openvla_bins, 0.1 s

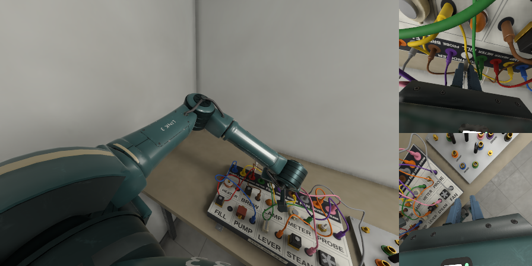R 381 286 207, 23 73 64, 44 51 -74, 22. L 300 191 536, 29 39 87, -86 -30 42, 11. Base. Head 40 34. Camera 540, 0 -83 -56

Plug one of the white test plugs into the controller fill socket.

128 128 128 128 128 128 50 128 130 128 128 128 128 1 128 128 128 128 128
